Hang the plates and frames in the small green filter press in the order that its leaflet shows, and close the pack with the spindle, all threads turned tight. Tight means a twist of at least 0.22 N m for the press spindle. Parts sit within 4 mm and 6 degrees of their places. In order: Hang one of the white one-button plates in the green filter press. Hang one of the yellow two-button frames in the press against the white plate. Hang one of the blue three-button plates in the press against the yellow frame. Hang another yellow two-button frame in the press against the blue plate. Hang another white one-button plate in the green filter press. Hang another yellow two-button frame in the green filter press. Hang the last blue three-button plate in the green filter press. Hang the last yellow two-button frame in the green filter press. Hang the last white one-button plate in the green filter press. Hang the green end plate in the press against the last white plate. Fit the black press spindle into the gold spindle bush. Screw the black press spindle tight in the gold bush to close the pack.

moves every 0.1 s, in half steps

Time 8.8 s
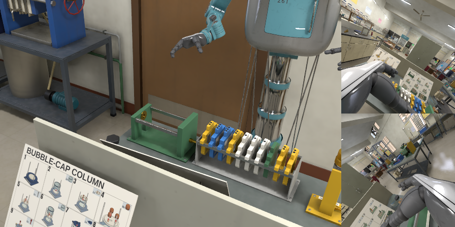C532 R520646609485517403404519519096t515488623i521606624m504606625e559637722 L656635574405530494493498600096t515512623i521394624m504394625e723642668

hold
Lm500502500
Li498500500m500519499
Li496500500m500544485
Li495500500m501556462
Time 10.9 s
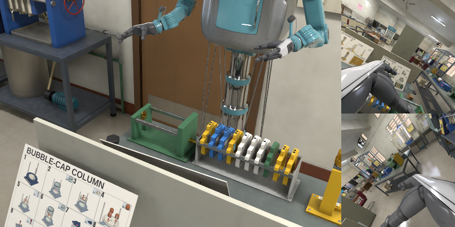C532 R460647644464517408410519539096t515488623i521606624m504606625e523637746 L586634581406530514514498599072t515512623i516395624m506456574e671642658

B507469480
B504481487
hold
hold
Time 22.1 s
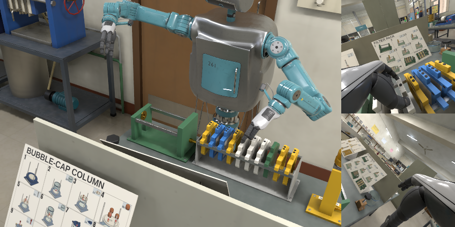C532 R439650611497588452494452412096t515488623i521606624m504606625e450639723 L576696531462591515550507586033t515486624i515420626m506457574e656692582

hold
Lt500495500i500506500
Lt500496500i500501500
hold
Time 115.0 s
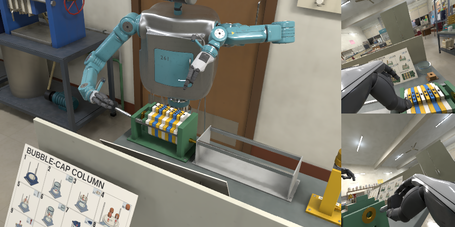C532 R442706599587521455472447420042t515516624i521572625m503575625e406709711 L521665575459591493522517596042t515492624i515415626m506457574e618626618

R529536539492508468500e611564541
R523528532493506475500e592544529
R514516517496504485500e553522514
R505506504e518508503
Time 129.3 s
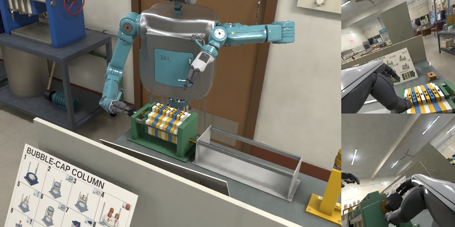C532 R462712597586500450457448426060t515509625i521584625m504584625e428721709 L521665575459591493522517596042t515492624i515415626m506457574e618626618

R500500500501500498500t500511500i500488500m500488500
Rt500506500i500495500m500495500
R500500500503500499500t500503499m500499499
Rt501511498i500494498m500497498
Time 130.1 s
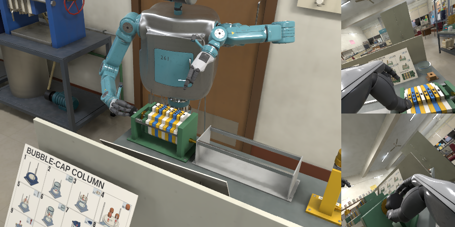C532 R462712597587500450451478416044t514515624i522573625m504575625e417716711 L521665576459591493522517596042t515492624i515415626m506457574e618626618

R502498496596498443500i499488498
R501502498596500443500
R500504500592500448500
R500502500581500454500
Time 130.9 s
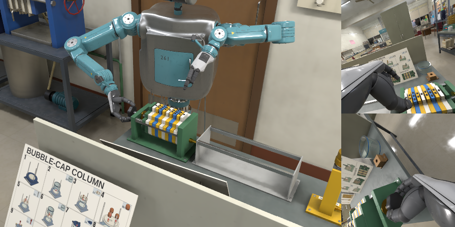C532 R461713596586500449481593467044t515515624i521574625m504575625e385678688 L521666575460591493522517596042t515492624i515415626m506457574e618626618

R500502500573500457500e509510473
R500502500586498448500
R502500501597498442500
R502500501600500439500
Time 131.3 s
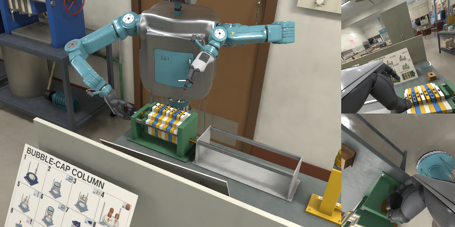C532 R462713597586501450516595528044t515515624i521574625m504574625e388680680 L521666575459591493522517596042t515492624i515415626m506457574e618626618

R502498501597500442500
R502496501583500449500
R502496501560500463500
R500496500530500480500
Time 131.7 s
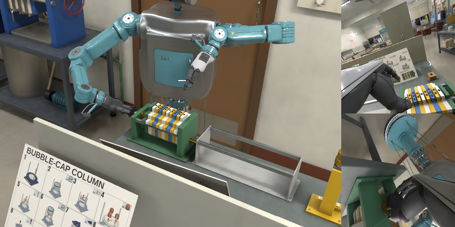C532 R462713597586501450542555572044t515516624i522574625m504575625e394685671 L521666575460591493522517596042t515492624i515415626m506457574e618626618

R500496500509500493500t502520496i499486497
hold
hold
Rt500512498i499491498m500495499
Rt500502500i500498500m500499500
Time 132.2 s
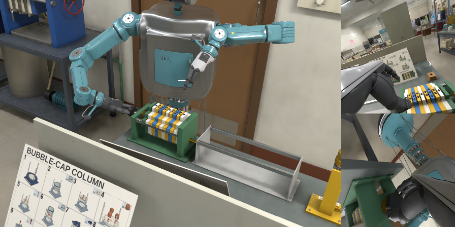C532 R462713597587500450544547577044t517516624i522575626m504575625e395685670 L521665575459591493522517596042t515492624i515415626m506457574e618626618

R500498500497500501500t499499500i500501500m500501500
Rt499498500i500501500m500501500
Rt499498500i500501500m500502500
R500500500495500502500t499497500i500501500m500502500
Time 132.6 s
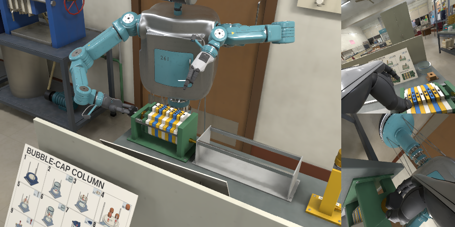C532 R462713597587500450544548576049t517514624i522578626m504577625e395685670 L521665575459591493522517596042t515492624i515415626m506457574e618626618

R501502498474500515500t499494500i500508500m500507500
R499502497450500531500t499496500i499508500
R498502499426500545500
R497502501409502555500i499501500
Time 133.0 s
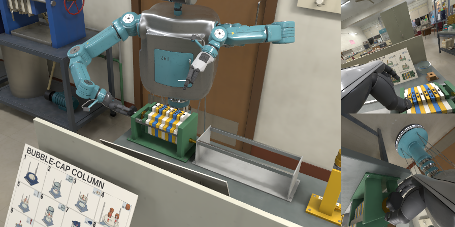C532 R462713596587500450531578554060t516509624i521585626m504584625e391683675 L521666575459591493522517596042t515492624i515415626m506457574e618626618

R498500499401502558500
R498498499401500558500
R500498500412500553500
R501498503421500547500
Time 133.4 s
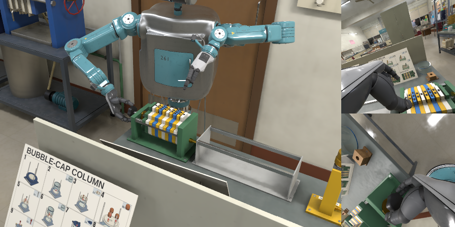C532 R461713596587500450492599487060t516509624i521585626m504584625e386680686 L521666575459591493522517596042t515492624i515415626m506457574e618626618

R502498501425500542500e508534543
R502498501424500546500e528572556
R500498500421502547500
R496500498413502550500
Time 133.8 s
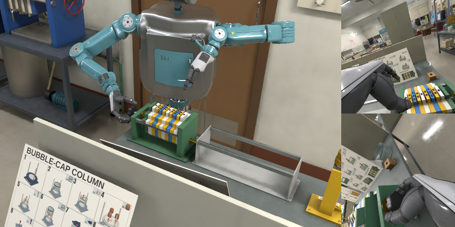C532 R462712597587500451464569437060t516509624i521585626m504584625e390691696 L521666575459591493522517596042t515492624i515415626m506457574e618626618

R497498497405502553500
R498500499402504556500
R497504501401504558500
R497510503410504553500
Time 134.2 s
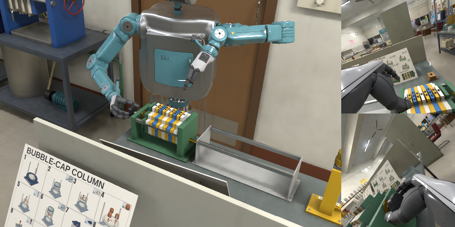C532 R462711597587500451451494413060t516509624i521585626m504584625e409711709 L521665576459591493522517596042t515492624i515415626m506457574e618626618

R497510501422504545500
R500506500448502530500
R500504500477502514500
hold
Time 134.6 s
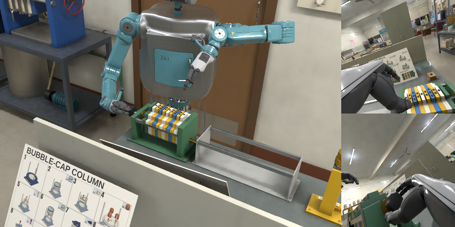C532 R462712597587500450457451425060t516509624i521585626m504584625e424720709 L521666575459591493522517596042t515492624i515415626m506457574e618626618

R500500500
Rt500501500i500501500m501499500
Rt500507500i500495500m501494500
R500500500501500498500t500512500i500490500m500488500
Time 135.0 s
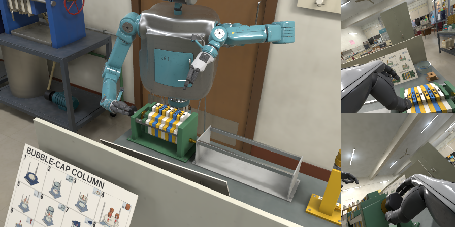C532 R462712597586500449456450425058t516510624i521584626m504583625e424720709 L521665575459591493522517596042t515492624i515415626m506457574e618626618

Rt500512500i500489500m500488500
R500500500503500499500t500499500i500489500m500495500
Rt500499500i500498500
Rt500508499i500495499m500497499
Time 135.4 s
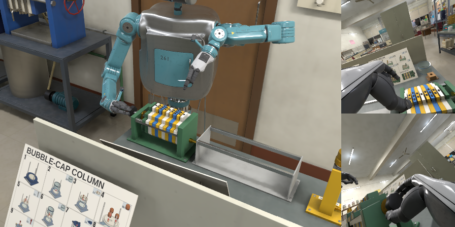C532 R462712597586500449456451425048t515512625i521575626m504575626e424720709 L521666575459591493522517596042t515492624i515415626m506457574e618626618

R500500500516498489500t501518498i500492498m500495498
R500498500539498475500t501523496i500488497m500493498
R499498497564500462500t502521496
R500496496584500451500t503522496i499487497m500491498
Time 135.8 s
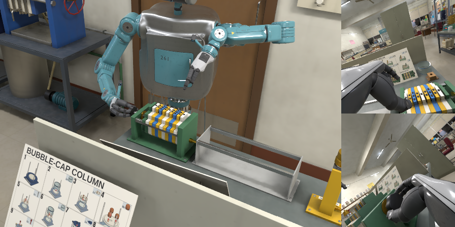C532 R462712597587499450451480415044t514515624i521574625m504575625e415715710 L521666575459591493522517596042t515492624i515415626m506457574e618626618

R500498496594500444500
R501500498599500442500t506522496
R500502500593498446500
R500502500584498451500
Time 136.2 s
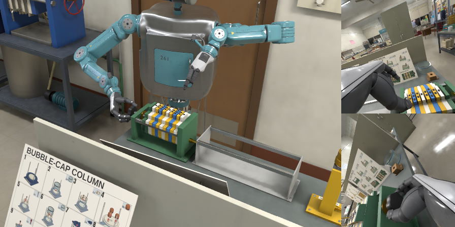C532 R462712596586499450462564433044t515515624i521574625m504575625e393696699 L521665575460591493522517596042t515492624i515415626m506457574e618626618

R500500500578498455500e454416439
R500500500578500455500
R498500499578500455500
R498502499581498454500e502486460
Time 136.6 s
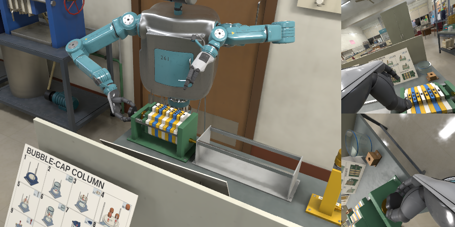C532 R462713596586500449489598483044t516515624i521574625m504574626e386682688 L521665575460591493522517596042t515492624i515415626m506457574e618626618

R501500498588498447500
R500500500594500443500
R500500500597500442500
R501498498591498445500
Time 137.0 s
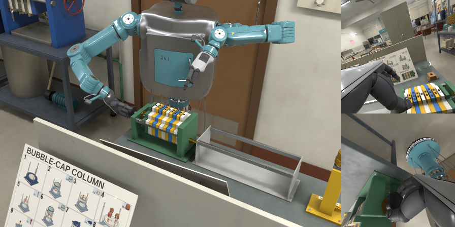C532 R462713597586501450528582549044t517515624i521574625m504574626e391684678 L521666575460591493522517596042t515492624i515415626m506457574e618626618

R501498498578500451500
R501498498556500465500
R500498500527500483500t500521496
hold
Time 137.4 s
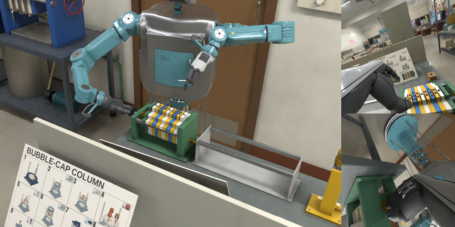C532 R462713597587500450542554573044t517516624i521575625m504574626e396687672 L521666575459591493522517596042t515492624i515415626m506457574e618626618

hold
Rt500517497i500489498m501493498
Rt500506499i500496499m500497499
Rt500499500i500501500m500501500
hold
R499500497497500501500t500498500i500501500m500501500
R499500497494500504500t500498500i500502500m500502500
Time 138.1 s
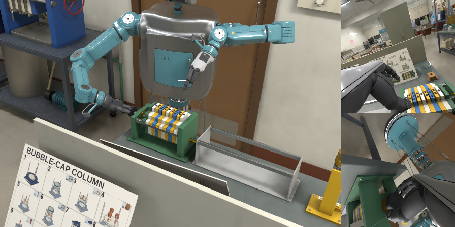C532 R462713597587500450541556572049t517514624i521578625m504577626e396687672 L521665575459591493522517596042t515492624i515415626m506457574e618626618

R500500500476500516500t500495500i500505500m500506500
R500500500452502530500t499495500i499507500m500509499
R498502499427502543500t498497500
R498500499413500552500i500503500m500503500
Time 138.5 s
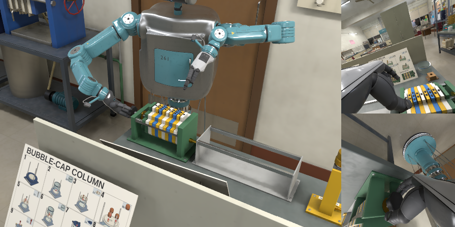C532 R462713596586500450524588541061t516509624i521585625m504586625e392685677 L521666575459591493522517596042t515492624i515415626m506457574e618626618

R498500499406500557500e470478550
R498500499403500558500i500499500m500499500
R500498500407500554500i500499500m500499500
R502496501414500548500e503526549
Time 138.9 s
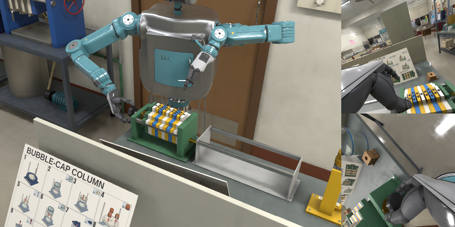C532 R462713596587500450485595474060t515509624i521584625m504585625e387682687 L521665575459591493522517596042t515492624i515415626m506457574e618626618

R501496503417500547500e521560557
R499498502416502549500
R498500499413502552500
R501500498407502554500
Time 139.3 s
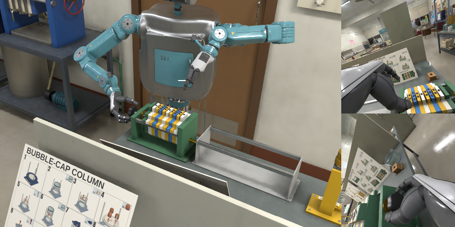C532 R462711596587500451458550424060t515509624i521584625m504585625e393696699 L521665575459591493522517596042t515492624i515415626m506457574e618626618

R500502500402504556500
R497504501402504556500
R497508503407504554500
R499510502421502547500
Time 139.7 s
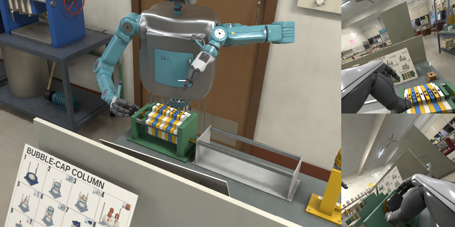C532 R462711597587500451452480415060t515509624i521584625m504585625e414715709 L521665575459591493522517596042t515492624i515415626m506457574e618626618

R500508500442502534500
R500504500470502515500
hold
R500502500500500500500
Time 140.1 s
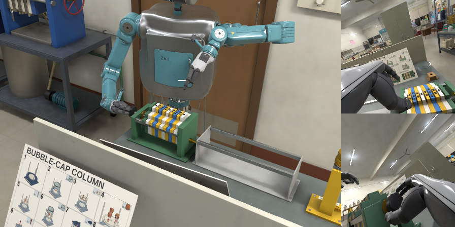C532 R463712597587500450456450425060t515509624i521584625m504585625e423720708 L521665575459591493522517596042t515492624i515415626m506457574e618626618

hold
Rt500505500i500496500m500495500
Rt500511500i500490500m500490500
Rt500512500i500488500m500488500
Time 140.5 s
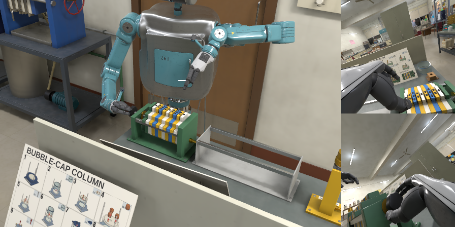C532 R463712597587500450457450425049t515514624i521578626m504578626e423719708 L521665575459591493522517596042t515492624i515415626m506457574e618626618

R498500499503500499500t500507500i500493500m500493500
Rt500503500i500501500m500502500
Rt500512499i500497499m500500499
R501500498509500493500t501519496i500492498m501498498
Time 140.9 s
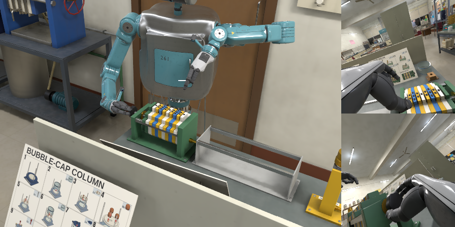C532 R463712597587500450456452424046t515515625i521576625m504577625e422719708 L521665575459591493522517596042t515492624i515415626m506457574e618626618

R499498497533500479500t501519496m501496498
R497498497559500464500t502522496i499488498m500493499
R498496495581500452500
R498498495596500443500m500493499
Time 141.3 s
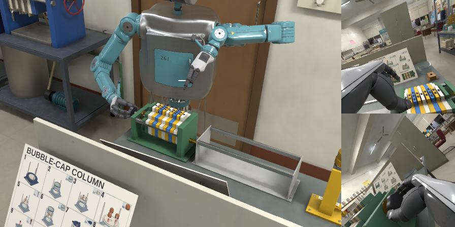C532 R463712596587499450450505413044t513516624i521574625m504575625e410712709 L521665576459591493522517596042t515492624i515415626m506457574e618626618

R497500497602500439500t504522496
R499502497601500441500t505523496
R498502499595500447500
R498502499589500451500
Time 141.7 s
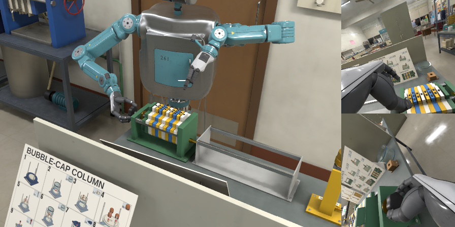C532 R462712596586499449468576444044t514516624i521574625m504575625e391693697 L521665575460591493522517596042t515492624i515415626m506457574e618626618

R498502499586500452500
R498502499586498452500
R498502499587498448500
R500502500594500443500
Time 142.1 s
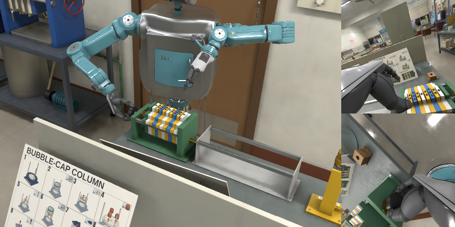C532 R462713596586500449502600503044t514516624i521575625m504575625e388685686 L521665575460591493522517596042t515492624i515415626m506457574e618626618

R500502500601500441500
R502500501602498439500t505522496
R502500501597498442500
R502498501585500449500
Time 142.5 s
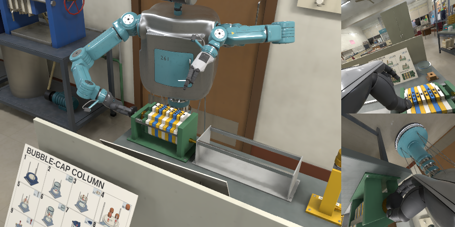C532 R463713596586500450535571561044t516516624i521575625m504576625e394688675 L521666575460591493522517596042t515492624i515415626m506457574e618626618

R500498500564500462500
R500498500533500479500
Rt501521496i499487498
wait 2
Rt500512498i500492499m500496499
Rt500502500i500498500m500499500
